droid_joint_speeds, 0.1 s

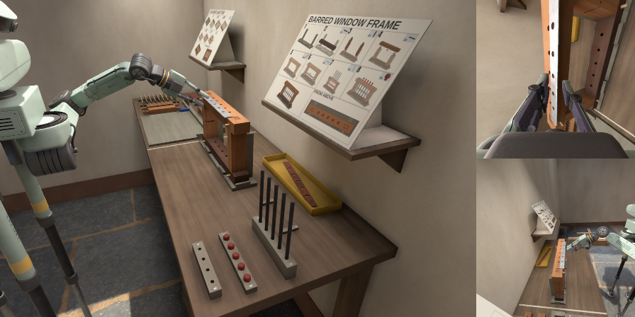R joints -93 92 59 125 -77 -67 53, 723 191 299, 84 1 -55, -55 0 -84, 24. Torso joints 608. Base. Camera 444 -871 622, 33 81 -48, 93 -38 0

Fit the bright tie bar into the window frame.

[-0.19, -0.62, 0.23, 0.43, 0.97, 0.49, -0.19, 0.80, -0.001, 0.000, 0.000, 0.00]
